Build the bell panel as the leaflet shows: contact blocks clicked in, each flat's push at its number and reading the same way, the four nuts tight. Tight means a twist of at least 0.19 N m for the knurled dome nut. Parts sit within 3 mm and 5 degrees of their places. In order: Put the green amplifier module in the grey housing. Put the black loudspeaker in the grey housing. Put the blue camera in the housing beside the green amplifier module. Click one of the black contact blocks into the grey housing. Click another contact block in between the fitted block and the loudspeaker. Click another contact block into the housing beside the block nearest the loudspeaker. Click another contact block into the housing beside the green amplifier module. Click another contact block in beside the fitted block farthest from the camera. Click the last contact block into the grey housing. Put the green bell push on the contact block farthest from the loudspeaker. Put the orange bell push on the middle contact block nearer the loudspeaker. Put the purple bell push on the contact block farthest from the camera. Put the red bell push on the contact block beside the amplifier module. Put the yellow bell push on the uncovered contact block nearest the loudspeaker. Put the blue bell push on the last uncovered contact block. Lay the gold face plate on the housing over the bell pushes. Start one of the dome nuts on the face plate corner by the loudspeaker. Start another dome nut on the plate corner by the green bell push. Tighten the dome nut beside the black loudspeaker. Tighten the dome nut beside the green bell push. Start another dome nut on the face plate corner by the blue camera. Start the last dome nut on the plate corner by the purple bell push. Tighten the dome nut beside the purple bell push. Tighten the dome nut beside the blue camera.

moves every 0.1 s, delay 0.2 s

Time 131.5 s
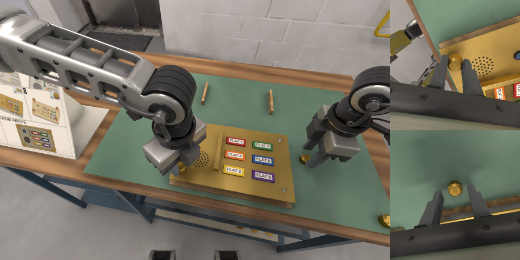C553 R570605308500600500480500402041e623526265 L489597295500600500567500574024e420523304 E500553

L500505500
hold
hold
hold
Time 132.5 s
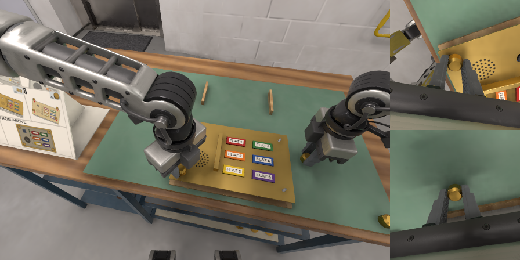C553 R570606308500600500480500402024e623526265 L489599295500600500567500574024e421525304 E500553

R495476503500480500500
R493487505499470500500
R491495506499463500500
R489500507500459500500
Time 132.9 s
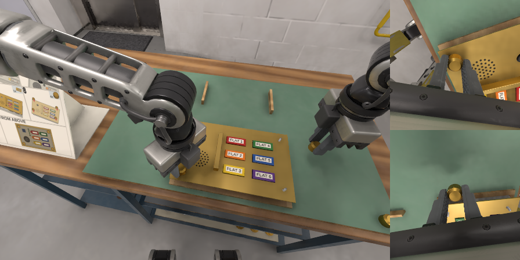C553 R569593309500600501497501400024e623522264 L489599295500600500567500574024e420524304 E500553

R489500507501458500500e493494513
R489500507501457500500
R490500507500457500500
R489500506500457500500
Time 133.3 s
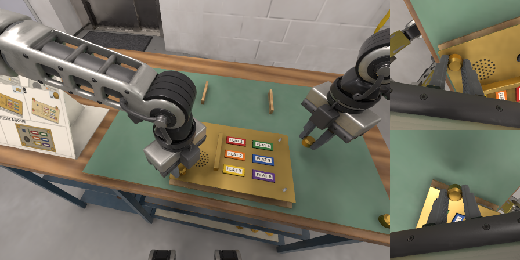C553 R564591311500600500552500415024e620520269 L489599295500600500567500574024e420524304 E500553

R489500506500457500500
R489500507500457500500
R489500507500458500500e491496513
R490500507500458500500e491494512
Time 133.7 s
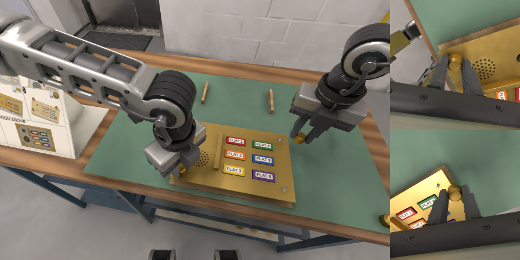C553 R560591314500600500593500463024e618519274 L489599295500600500567500574024e421524304 E500553

R491500506500459500500
R491502505500465500500
R493505504500472500500
R495507503500481500500
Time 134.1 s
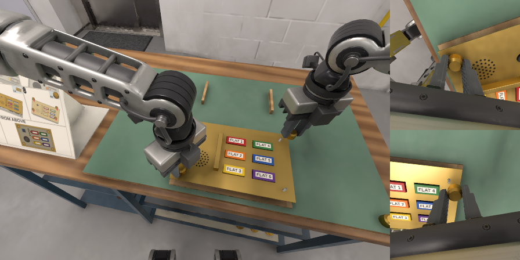C553 R555591316500600500597500523024e614518279 L489599295500600500567500574024e421524304 E500553

R498508502500490500500
R499506501500496500500
hold
hold
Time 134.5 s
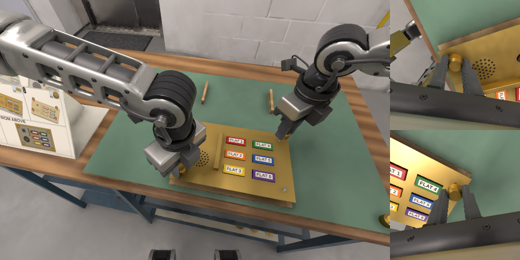C553 R553594318500600500586500551024e612519282 L489599295500600500567500574024e421524304 E500553

hold
R500501500
R500503500
R500504500
R500505500
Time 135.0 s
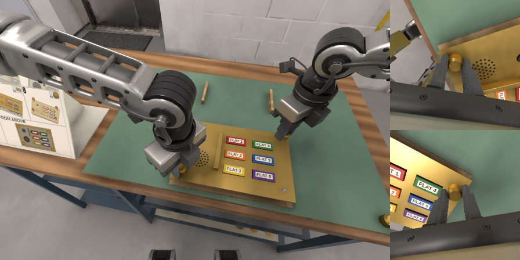C553 R553595318500600500585500552024e612519282 L489599295500600500567500574024e421524304 E500553

R500506500
R500506500
R500506500
R500505500
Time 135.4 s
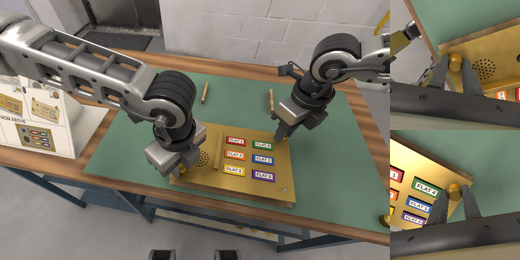C553 R553597318500600500585500552024e612520282 L489599295500600500567500574024e421524304 E500553

hold
R500501500
hold
hold
L500500500
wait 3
R500501500500523500507 L500501500500523500507
R500501500500547500500 L500502500500547500500
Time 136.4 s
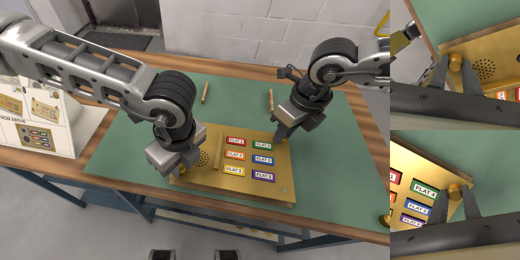C553 R553599318500600500585500552024e612521282 L489599295500600500567500574024e421524304 E500553

R500501500500557500500 L500502500500557500500
R500501500500558500500e499500501 L500502500500558500500e502495500
R500501500500558500500 L500502500500558500500
R500501500500557500500 L500502500500558500500
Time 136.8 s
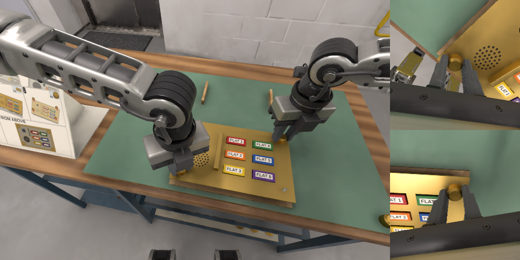C553 R553599318500600500600500501024e612522282 L489599295500600500596500529024e421524304 E500553

R500501500500557500500e500501500 L500502500500558500500
R500501500500558500500 L500502500500558500500
R500501500500558500500 L500502500500558500500e503495500
R499501500500557500500 L500502500500558500500
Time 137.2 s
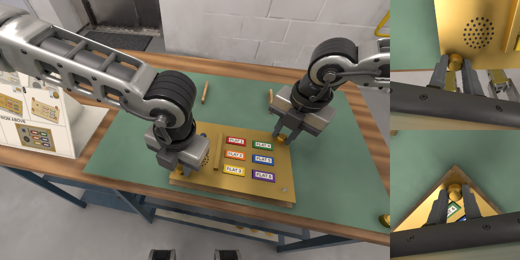C553 R553599318500600500567500426024e612522282 L489599295500600500585500448024e421522304 E500553

R499501500500557500500e499499501 L500502500500558500500
R499501500500558500500 L499502500500558500500
R499501501500558500500 L500502500500559500500
R499501501500557501500 L500502500500559500500
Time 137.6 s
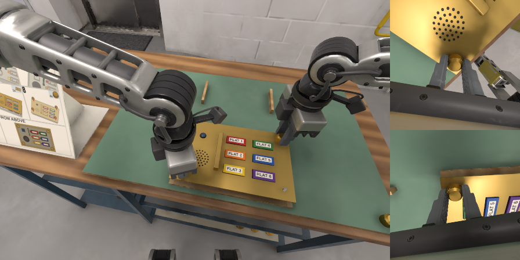C553 R553598318500600500489500401024e612522282 L489599295500600500517500402024e422520304 E500553

R500501501501557501500e501500499 L500502500500558500500e502496500
R500501501501558500500 L500502500500558500500
R500501501500558500500 L500502500500558500500
R500501501500558500500 L499502500500558500500
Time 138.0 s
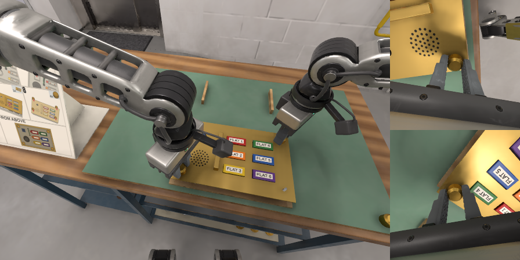C553 R553599318500600500418500442024e612522282 L490599295500600500437500422024e422519304 E500553

R500501501500558500500e499500501 L500502501500558500500
R500501501500557500500 L500502501500558501500
R500501501500557500500 L500502501500558501500e502495501
R500501501500558500500 L500502501500558500500
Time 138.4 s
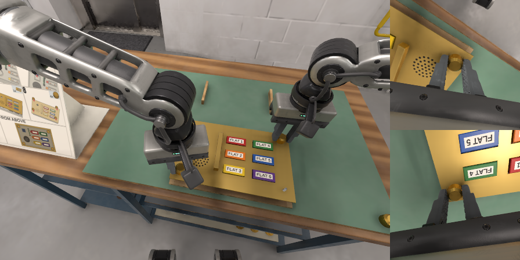C553 R553599318500600500403500524024e612523282 L489599295501600500400501495024e422518304 E500553

R500501501500558500500 L500502501500558500500
R500501501500558500500 L500502501500558500500
R500501501500557500500e500500500 L500502500500558500500
R500501501500553500510 L500502500500555500510e501497500
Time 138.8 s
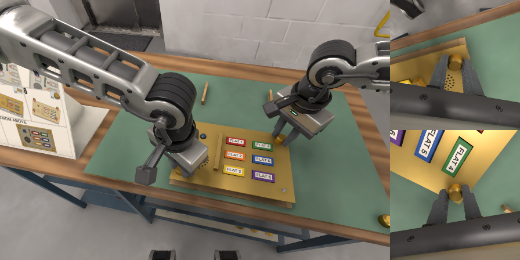C553 R553599318500600500453500588024e612524282 L489600295500600500430500572024e423518304 E500553

R500501501500534500507 L500502500500535500507
R500501500500513500500 L500501501501513500500
hold
R500500500500500500500 L500500500500500500500
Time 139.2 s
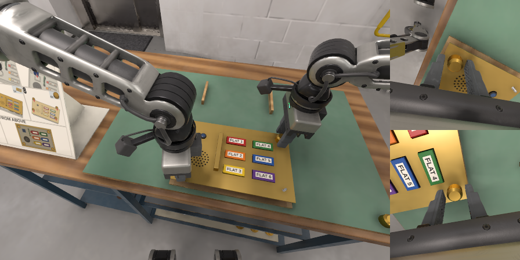C553 R553599318500600500522500598033e612524282 L489600295500600500494500600032e423517304 E500553

hold
hold
hold
R500500499500475500500 L500500500500475500500
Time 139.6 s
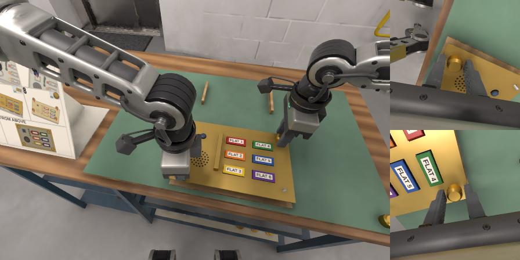C553 R553599318500600500524500597031e612524282 L489600295500600500496500600031e423517304 E500553

R500500499500450500500 L500499500500450500500
R500500500500440500500 L500499500500440500500e499500500
R500500500500439500500 L500500500500440500500
R500500500500439500500e500496500 L500500500500440500500
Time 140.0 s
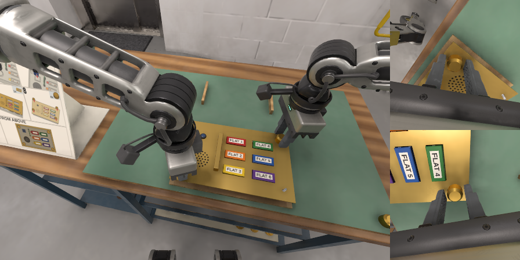C553 R553599318500600500489500599031e612524282 L489600295500600500462500593031e423517304 E500553

R500500500500439500500 L500500500500439500500
R500499501500439500500 L500500500500439500500e499501500
R500500500500439500500 L500500500500439500500
R500500500500439500500e500497500 L500500500500439500500
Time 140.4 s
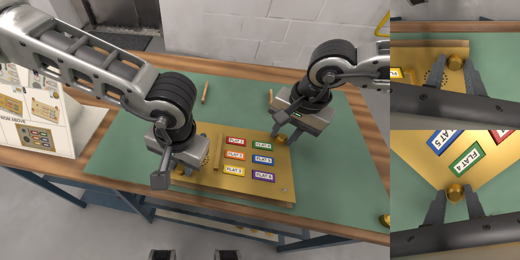C553 R553599318500600500415500553031e612523282 L489599295500600500404500529031e423518304 E500553

R500500500500439500500 L500500500500439499500
R500500500500440500500 L500500500500439499500
R500500500500440500500e499498501 L500500500500440500500e501501500
R501500500500439500500 L500500500500440500500
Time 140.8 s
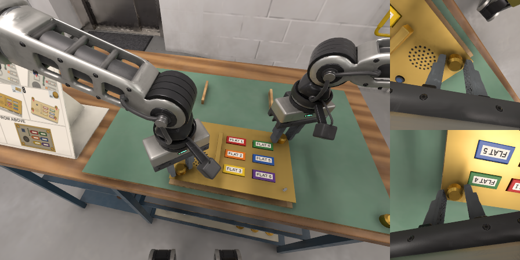C553 R553599318500600500406500467031e612522282 L489599295500600500418500443031e422519304 E500553

R500500500500439500500 L500500500500439500500
R500500500500439500500 L500500500500439500500
R500500500500439500500e500498500 L500500500500439500500e500501500
R500500500500439500500 L500500500500439500500
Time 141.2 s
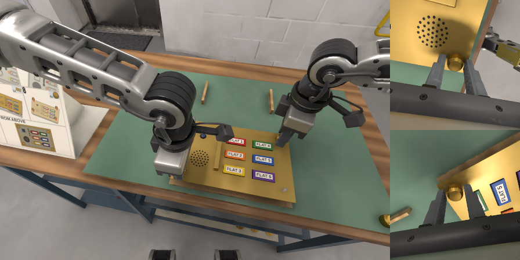C553 R553599318500600500466500406031e612522282 L489599295500600500492500400031e422520304 E500553

R500500500500439500500 L500500500500439500500
R500500500500439500500e501498499 L500500500500439500500
R500500500500439500500 L500500500500440500500
R500499500500439500500 L500500500500440500500e500502500
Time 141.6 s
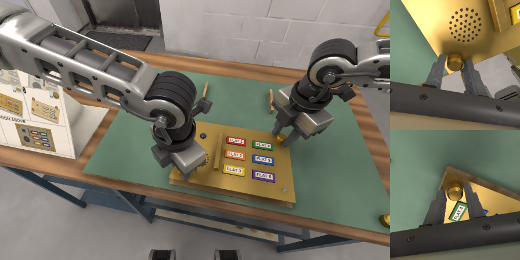C553 R553599318500600500552500415031e612522282 L489599295500600500573500432031e421521304 E500553

R500500500500439500500 L500500500500439500500
R500500500500439500500 L500500500500439500500
R500500500500439499500e498497502 L500500500500439500500
R500500500500439499500 L500500500500439500500
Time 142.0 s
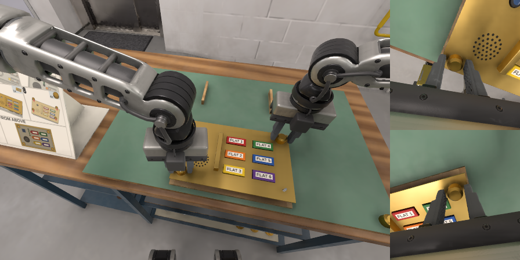C553 R553599318500600500599500488031e612522282 L489599295500600500599500514031e421523304 E500553

R500500500500443500490 L500500500500444500490e500502500
R501500500500464500500 L500500500500464500500
R500500500500487500500
L500499500500498500500
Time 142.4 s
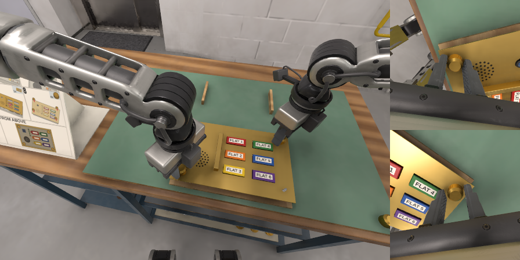C553 R553599318500600500573500568024e612521282 L489599295500600500553500585024e420525304 E500553

R500500500500500500496 L500499500500500500496
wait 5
L500498500
hold
hold
R500500500500525500500 L500498500500525500500
R500500500500550500500 L500498500500550500500
R500500500500560500500e500499500 L500498500500560500500
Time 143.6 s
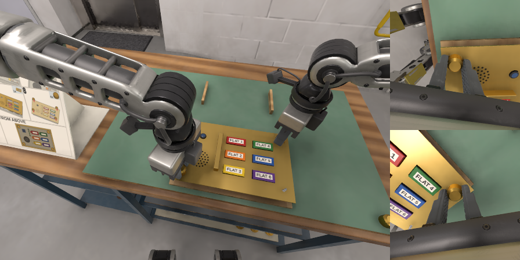C553 R553599317500600500564500576024e612521282 L489599295500600500543500590024e420525304 E500553

R500500500500561500500 L500498500500560500500e502493500
R500500500500561500500 L500498500500561500500
R500500500500561500500 L500498500500561500500
R500500500500561500500e500500500 L500498500501561500500
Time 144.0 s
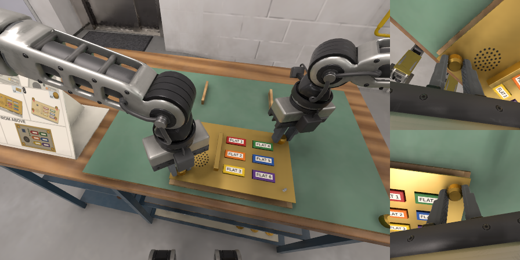C553 R553599318500600500600500507024e612521282 L489599295500600500594500533024e421523304 E500553

R500500500500561500500 L500498500501561500500
R500500500500561500500 L500498500500561500500e501493500
R500500500500561500500 L500499500500561500500
R500500500500561500500 L500499500500561500500
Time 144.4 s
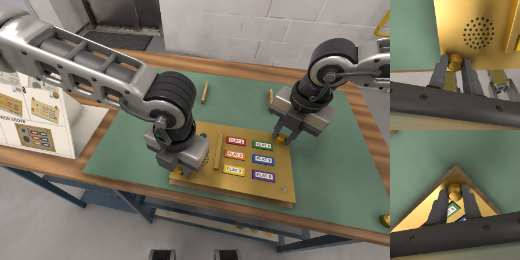C553 R553599318500600500568500427024e612521282 L489599295500600500585500447024e421522304 E500553

R500500500500561500500e501500499 L500498500500561500500
R500500501500561500500 L500499500500561501500
R500500501500561500500 L500499500500561500500e501494500
R500500501500561500500 L500499500500561500500
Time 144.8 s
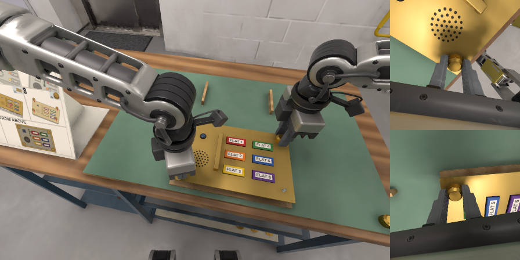C553 R553599317500600500485500401024e612522282 L489599295500600500511500401024e422521304 E500553

R500500501501561500500 L500499500500561500500
R500500500501561500500e499500500 L500499500500561500500
R500500500500561500500 L500499500500561500500e501495499
R500500500500561500500 L500499500500560500500
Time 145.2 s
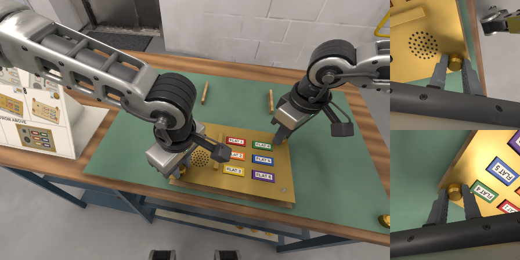C553 R553599318500600500414500450024e612523282 L490600295500600500430500429024e422520304 E500553

R500500500500561500500 L500499500500560500500
R500500500500561500500 L500499500500561500500
R500500500500561500500e501500500 L500499500500561500500e503496500
R500500500500561500500 L500499500501561500500
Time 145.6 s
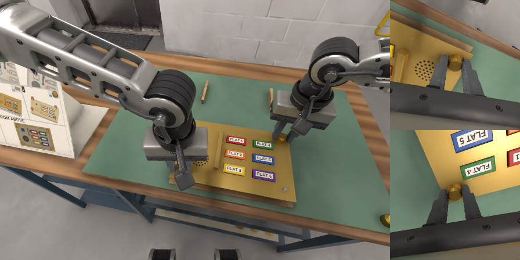C553 R553598318500600500407500536024e612522282 L489599295500600500400500510024e423518304 E500553

R500500500500561500500 L500499500501561500500
R500500500500561500500e500500500 L500499500500561500500
R500500500500557500510 L500499500500557501510
R500500500500536500507 L500499500500536501507
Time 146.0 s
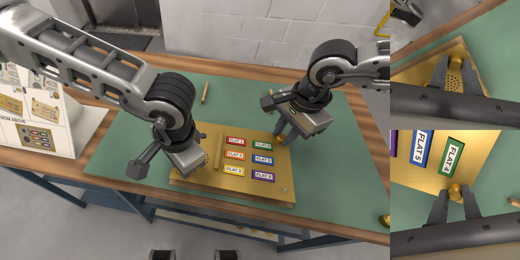C553 R553599318500600500470500595024e612524282 L489599295501600500445500584024e423517304 E500553

L500499500500514500500
R500500500500502500500
hold
hold
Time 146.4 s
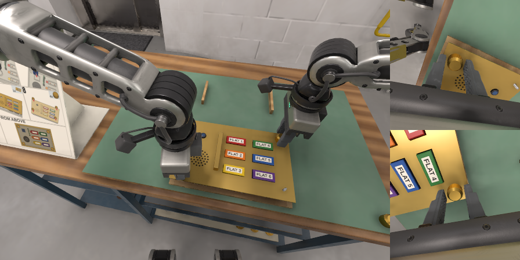C553 R553599318500600500523500597031e612524282 L489599295500600500497500600031e423517304 E500553

hold
hold
L500501500
hold
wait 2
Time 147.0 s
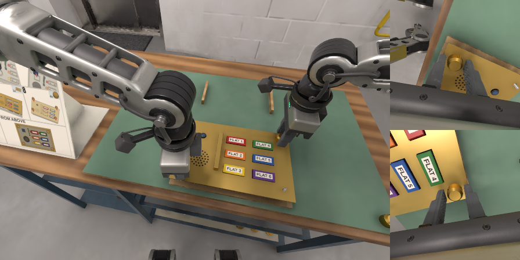C553 R553599318500600500524500597031e612524282 L489599295500600500497500600031e423517304 E500553

R500500500500475500500 L500500500500475500500
R500500500500450500500e500498500 L500500500500450500500e501499500
R500500500500440500500 L500500500500440500500
R500500500500439500500 L500500500500439500500
R500500500500439500500e500498500 L500500500500439500500
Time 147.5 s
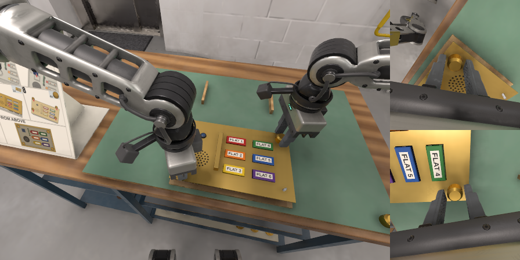C553 R553599318500600500489500599031e612524282 L489599295500600500463500593031e423517304 E500553

R500500500500439500500 L500500500500439500500
R500500500500439500500 L500500499500439500500e500501500
R500500500500439500500 L500500500500439499500
R500499500500439500500e500497500 L500500500500439499500
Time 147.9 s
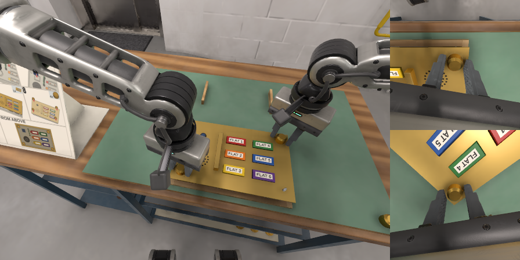C553 R553599318500600500415500553031e612523282 L489599295500600500404500529031e423518304 E500553

R500499500500439500500 L500500500500439500500
R500500500500439500500 L500500500500439500500
R501501500500440500500e500498500 L500500500500439500500e500501500
R501500500500440500500 L500500500500439500500
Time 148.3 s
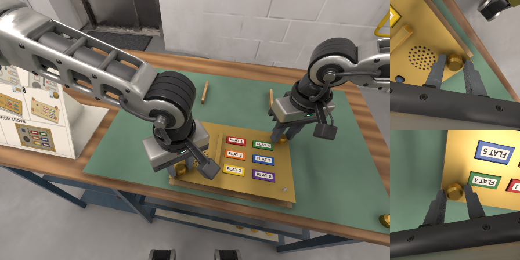C553 R553599318500600500406500467031e612523282 L489599295500600500418500443031e422519304 E500553

R500500500500439500500 L500500500500440500500
R500500500500439500500e500498500 L500500500500440499500
R500500500500439500500 L500500500500439499500
R499500500500439500500 L500500500500439500500e500501500
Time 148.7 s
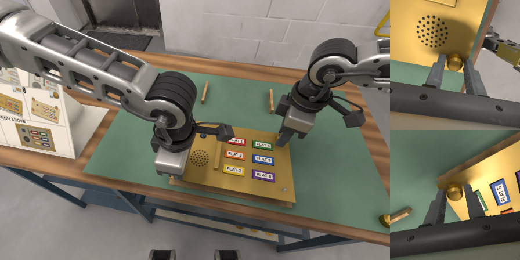C553 R553599318500600500466500406031e612522282 L489599295500600500492500400031e422520304 E500553

R500500500500439500500 L500500500500439500500
R500500501500439500500e500498500 L500500500500439500500
R500500500500439500500 L500500500500439500500
R500500500500439500500 L500500500500439500500
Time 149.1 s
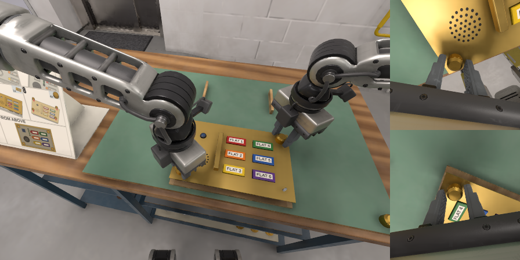C553 R553599318500600500552500415031e612522282 L489599295500600500573500432031e421522304 E500553

R500500500500439500500e499498501 L500500500500439500500e500502500
R500500500500439500500 L500500499500439500500
R500500500500439500500 L500500500500439500500
R501500500500439500500 L500500500500439500500
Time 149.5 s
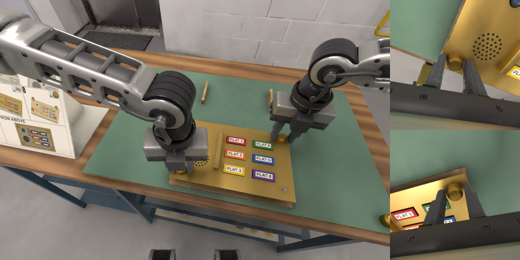C553 R553599318500600500599500488031e612521282 L489599295500600500599500514031e421524304 E500553

R500500500500444500490e499497501 L500500500500443500490e499504499
R500500500500464499500 L500500500500464500500
hold
R500500500500498500500 L500500500500498500500
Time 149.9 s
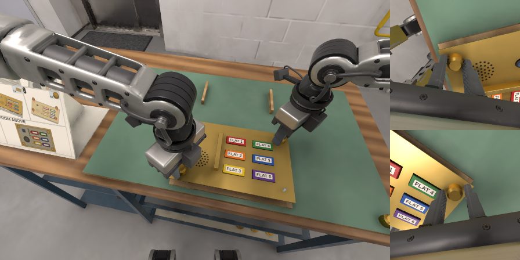C553 R553599318499600500573500568024e612521282 L489599295500600500552500585024e420526304 E500553

R500500500500500500496 L500500500500500500497
hold
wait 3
R500500500500525500500 L500500500500525500500
R500500500500550500500 L500500500500550500500e501495500
